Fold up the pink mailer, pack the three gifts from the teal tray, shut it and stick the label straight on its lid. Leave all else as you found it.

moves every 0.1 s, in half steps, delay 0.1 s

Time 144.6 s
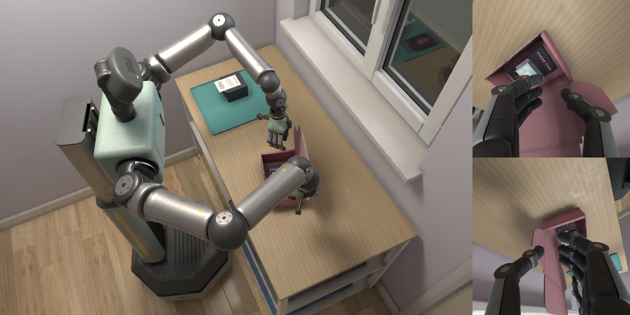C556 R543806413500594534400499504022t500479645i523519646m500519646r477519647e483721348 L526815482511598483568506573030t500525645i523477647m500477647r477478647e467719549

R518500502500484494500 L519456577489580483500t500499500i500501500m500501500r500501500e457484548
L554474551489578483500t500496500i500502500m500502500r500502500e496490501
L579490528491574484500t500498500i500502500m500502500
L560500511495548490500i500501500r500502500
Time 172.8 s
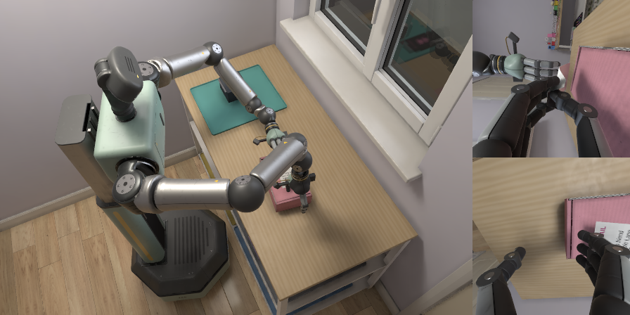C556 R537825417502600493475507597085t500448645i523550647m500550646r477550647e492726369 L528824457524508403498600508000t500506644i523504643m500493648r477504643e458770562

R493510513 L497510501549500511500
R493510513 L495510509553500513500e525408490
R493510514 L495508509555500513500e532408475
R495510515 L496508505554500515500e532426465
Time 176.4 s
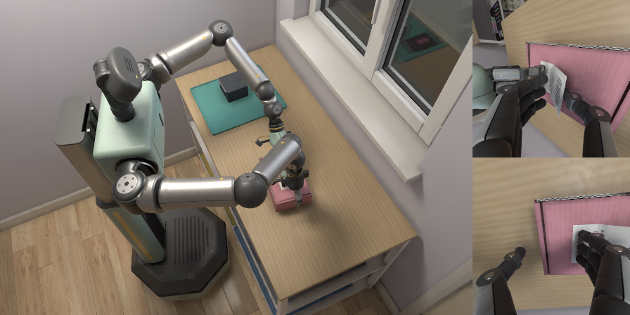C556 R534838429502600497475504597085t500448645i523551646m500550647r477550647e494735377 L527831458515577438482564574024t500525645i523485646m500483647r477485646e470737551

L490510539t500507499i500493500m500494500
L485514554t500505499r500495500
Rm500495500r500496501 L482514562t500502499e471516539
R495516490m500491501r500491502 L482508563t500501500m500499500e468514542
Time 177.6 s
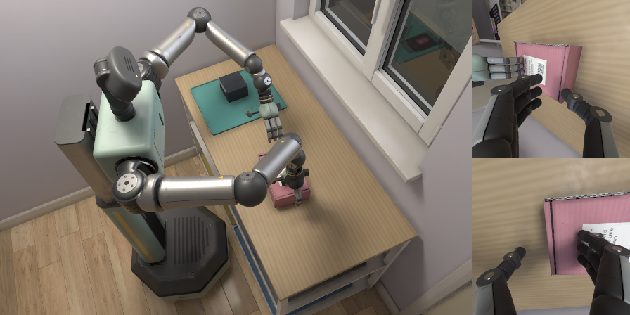C556 R534838431502600497475504597081t500448645i523551647m500547647r477552646e494735378 L519825491515576437482565574030t500525645i523477647m500477647r477477646e449737573

Rm500504500 L499500496
R497514490i500499500m500506500 L497498501
R494500506r500486501 L493496521
R489488524491500501500 L488492540
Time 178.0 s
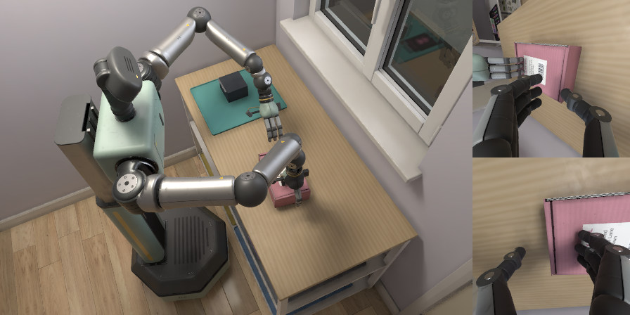C556 R534838431502600497475503597083t500447645i523551647m500548647r477552646e494735378 L519825491515577437482564574030t500525645i523477647m500477647r477477646e448737573

R486482546r500492501 L484490550
R483484553r500506500 L480488550
R487506536r500510500 L479488552
R495526509i500501500r500510499 L483490549
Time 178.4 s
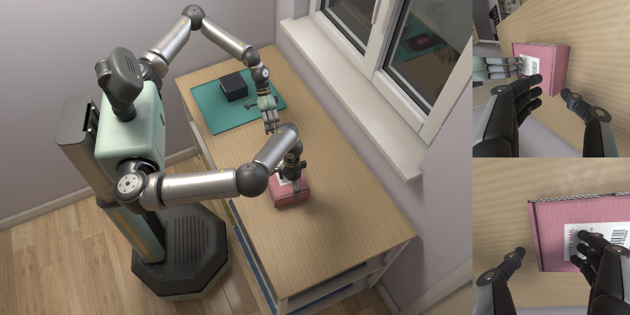C556 R532836439502600494475507597085t500447645i523550647m500550647r477540647e495734386 L516823501515577437482564574030t500525645i523477647m500477647r477477646e441737578

R499520496 L486492546
R498508493r500505500 L486492544e475512510
R497496497r500505500 L492494529e485510505
R496486505i500499500r500505501
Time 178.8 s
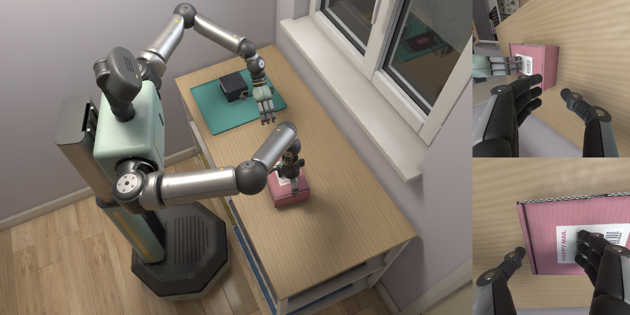C556 R532838441502600494475506597086t500447645i523551647m500551646r477548646e495736387 L512821512515577437482564574030t500525645i523477647m500477647r477477646e433738582

R491482526
R486488540r500500501
R487510529r500498500
R495528509
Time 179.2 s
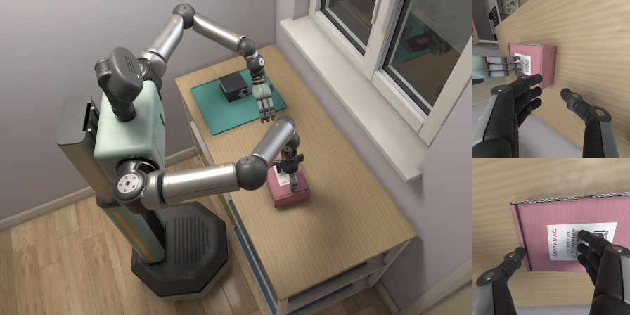C556 R530836446502600493475507597085t500448645i523550647m500551646r477552647e494735392 L512821513515577437482564574030t500525645i523477647m500477647r477477646e432738582

R499520497
R500508494e499500508
R499496497
R497486503
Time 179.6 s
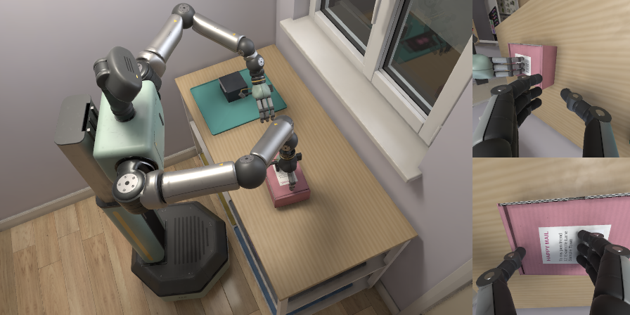C556 R530838448502600495475506597085t500448645i523550647m500551646r477551646e495737393 L512821513515577437482564574030t500525645i523477647m500477647r477477646e433738582

R491482524
R486488540
R489510530
R495528509
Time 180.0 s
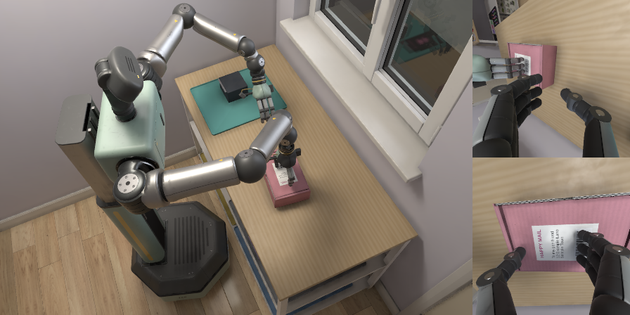C556 R528836453501600493475507597085t500448645i523550647m500551646r477550647e494735398 L512821513515577437482564574030t500525645i523477647m500477647r477477646e432738582

hold
R500508494
R499496497r500501501
R498486499
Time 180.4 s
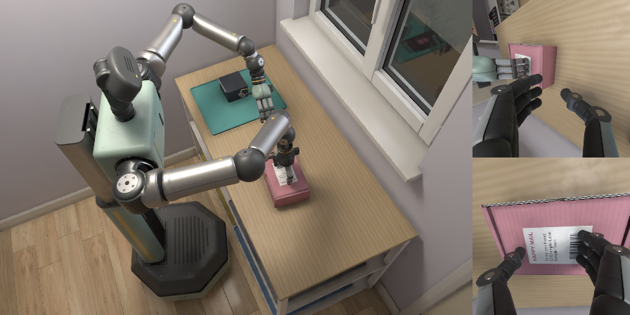C556 R528838455502600495475506597086t500448645i523550647m500551646r477550646e494737399 L512821513515577437482564574030t500525645i523477647m500477647r477477646e433738582

R497486501
hold
hold
R497496497
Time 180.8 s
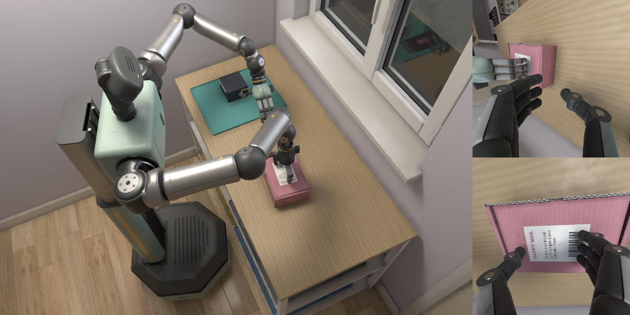C556 R528836455501600493475507597085t500448645i523550647m500551646r477551647e494736400 L512821513515577437482564574030t500525645i523477647m500477647r477477646e432738582

R499492496
R503462486e496466494
R504432470e492436480
R509430450
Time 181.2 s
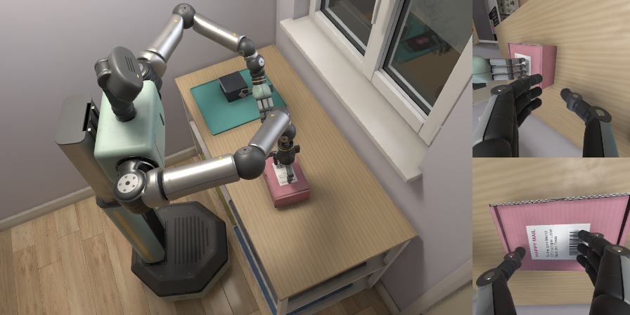C556 R528833454501600493475507597085t500448645i523550647m500551646r477551647e493733399 L512821513515577437482564574030t500525645i523477647m500477647r477477646e432738582

R513446433
R518460421
R520466414
R519472411
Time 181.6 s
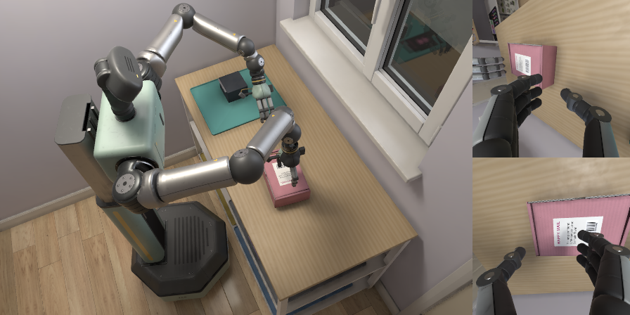C556 R532821441502600493475507597085t500448645i523550647m500551646r477551647e492723387 L512821513515577437482564574030t500525645i523477647m500477647r477477646e432738582

R520472409
R521470412e487480447
R519472418e486480455
R510482448
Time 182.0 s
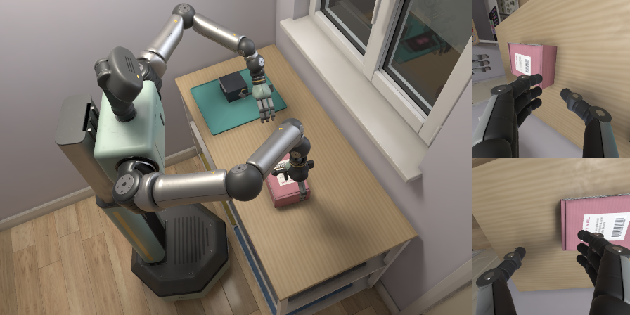C556 R537815422502600493475507597085t500448645i523550647m500551646r477551647e490719373 L512821513515577437482564574030t500525645i523477647m500477647r477477646e432738582

hold
hold
hold
hold
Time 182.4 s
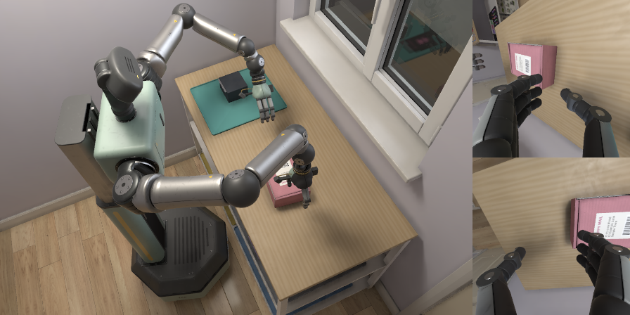C556 R538813416502600493475507596085t500448645i523550647m500551646r477551647e489717369 L512821513515577437482564574030t500525645i523477647m500477647r477477646e432738582

hold
hold
hold
hold
